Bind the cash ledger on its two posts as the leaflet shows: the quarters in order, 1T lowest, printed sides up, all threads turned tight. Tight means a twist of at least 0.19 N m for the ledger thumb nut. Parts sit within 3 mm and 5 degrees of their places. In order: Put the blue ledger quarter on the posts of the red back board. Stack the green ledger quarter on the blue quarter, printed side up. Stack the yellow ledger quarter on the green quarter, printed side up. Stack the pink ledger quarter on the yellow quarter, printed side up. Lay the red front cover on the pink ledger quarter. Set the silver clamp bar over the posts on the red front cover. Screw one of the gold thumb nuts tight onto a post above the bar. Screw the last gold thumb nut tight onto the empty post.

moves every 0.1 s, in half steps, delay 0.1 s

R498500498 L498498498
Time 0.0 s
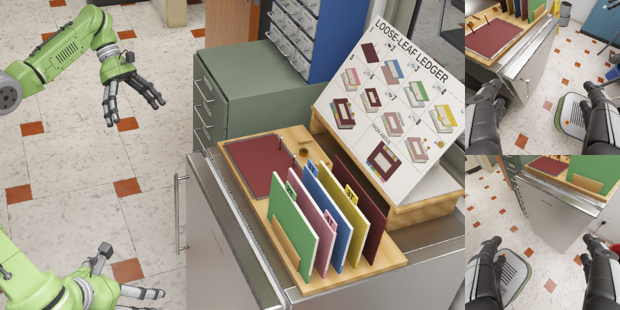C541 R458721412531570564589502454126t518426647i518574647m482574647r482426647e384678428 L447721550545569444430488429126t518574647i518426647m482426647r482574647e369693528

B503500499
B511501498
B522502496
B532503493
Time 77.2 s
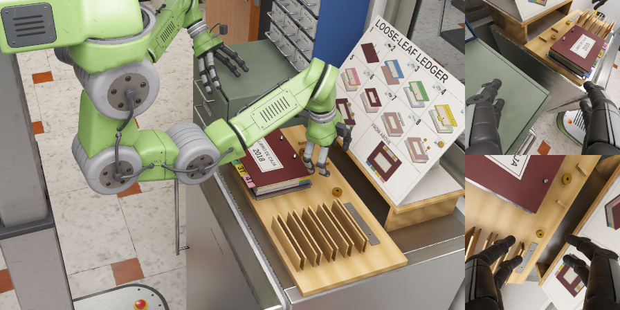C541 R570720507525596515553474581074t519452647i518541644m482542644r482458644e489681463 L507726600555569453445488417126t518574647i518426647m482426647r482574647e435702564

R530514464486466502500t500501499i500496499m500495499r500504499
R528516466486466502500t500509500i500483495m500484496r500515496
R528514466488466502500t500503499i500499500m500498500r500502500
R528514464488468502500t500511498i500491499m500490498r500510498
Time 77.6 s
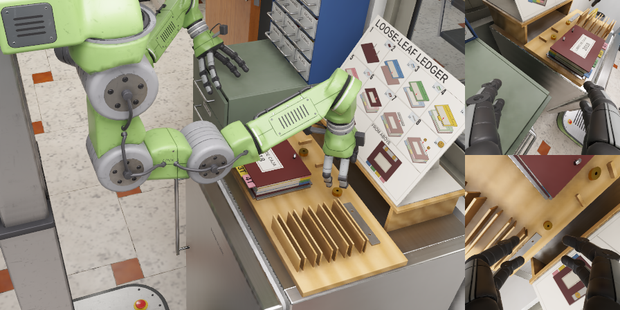C541 R576723500520597512533482593063t519457645i518536642m482536642r482463642e494680463 L507726600555569453445488417126t518574647i518426647m482426647r482574647e435702564

R528514466486468500500t500498498i500509501m500509501r500492501
R530516466486466500500t500500499i500500499m500501500r500499500
R530516466488466502500t500495498i500508500m500508501r500491501
R528518468490466502500t500498498m500505500r500495500
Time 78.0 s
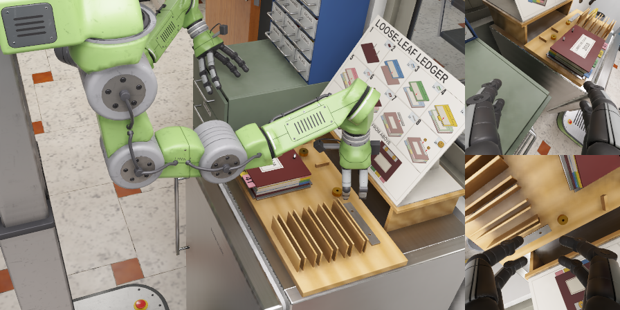C541 R583727492516599506505493600057t519462643i518535641m482535641r482465641e502679463 L507726600555569453445488417126t518574647i518426647m482426647r482574647e435702564

R528526474490464500500
R528532480492464500500
R526536486496468500500
R522536492500472498500
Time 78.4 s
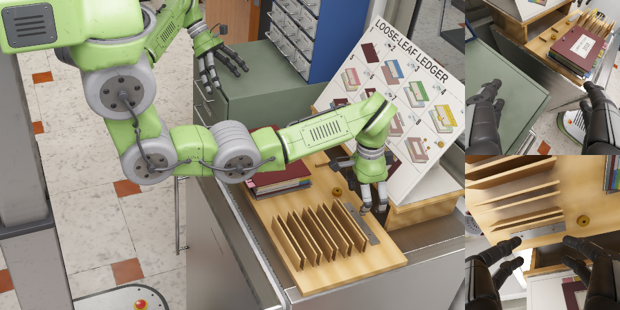C541 R589733487513599503481499598063t519460642i518539641m482540642r482460641e507679462 L507726600555569454445488417126t518574647i518426647m482426647r482574647e435702564

R516530496500478498500
R508518498500486498500
R504506498
R498502498
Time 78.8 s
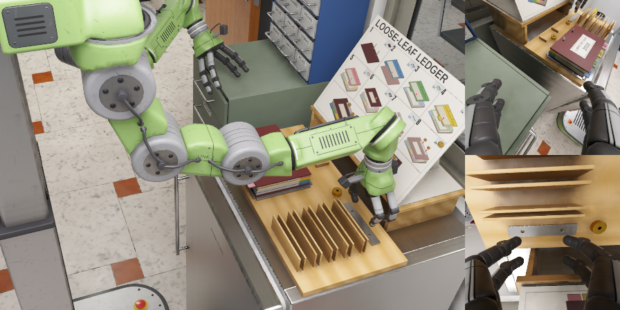C541 R593739486512599505465500594063t519460642i518540641m482540641r482460641e511679462 L507726600555569453445488417126t518574647i518426647m482426647r482574647e435702564

hold
hold
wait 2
R500498500
hold
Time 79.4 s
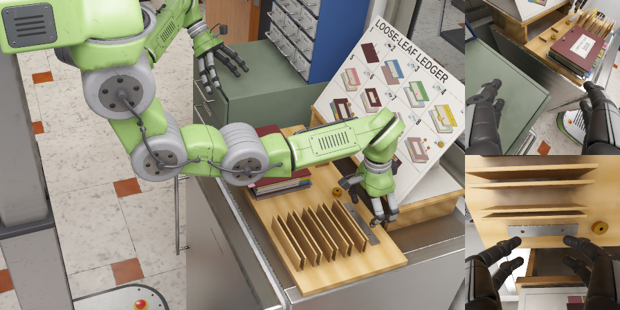C541 R593740486513599505464500593063t519460642i518540641m482540641r482460641e510680462 L507726600555569453445488417126t518574647i518426647m482426647r482574647e435702564

hold
hold
R496500498502500494500
R496502498504500488500
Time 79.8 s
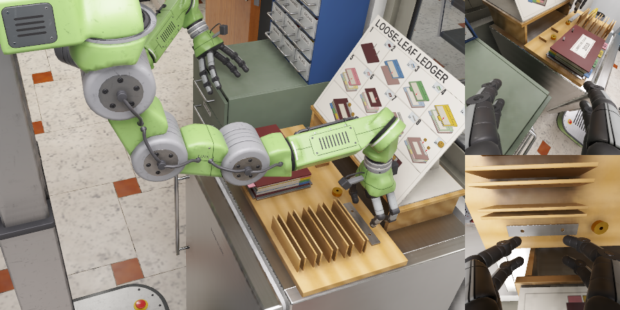C541 R593740486515599506464500593063t519460642i518540641m482540641r482460641e510680462 L507726600555569453445488417126t518574647i518426647m482426647r482574647e435702564

R494506498508500482500
R494510498510500474500
R494512498512500470500
R494512498512500470500
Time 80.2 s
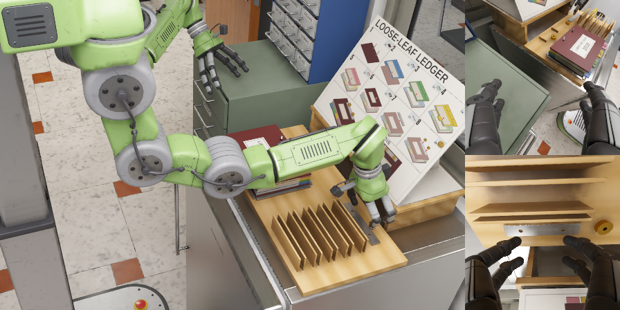C541 R593742486531594512464500593063t519460642i518540641m482540641r482460641e499689458 L507726600555569453445488417126t518574647i518426647m482426647r482574647e435702564

R494508496510500472500
R496508496508500478500
R496514498506500486500
R498518498
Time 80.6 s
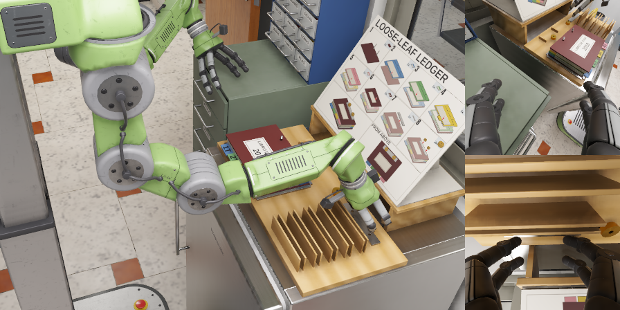C541 R593744486546587518464500593063t519460642i518540641m482540641r482460641e489695456 L507726600555569453445488417126t518574647i518426647m482426647r482574647e435702564

R500514494
R504508488
R506506476t500499500
R512506464t500497500
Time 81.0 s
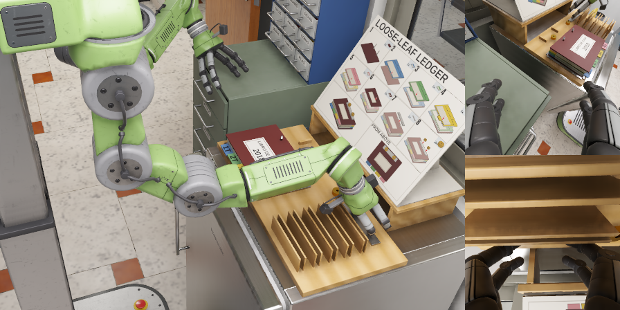C541 R593745485547587518464500593061t519463641i518541641m482540641r482460641e489696455 L507726600555569453445488417126t518574647i518426647m482426647r482574647e435702564

R518504454t500495501
R520504450t500495501
R520504446t500494501i500499500
R520504444
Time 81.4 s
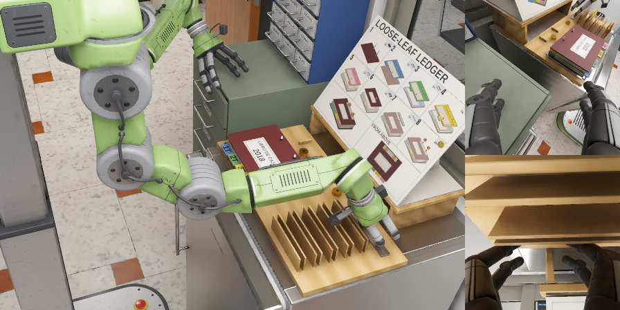C541 R598746474547587518464500593061t518463641i518541641m482540641r482460641e492695452 L507726600555569453445488417126t518574647i518426647m482426647r482574647e435702564

R522504442t500493501
R522504442
R516504450t500493501
R510504462
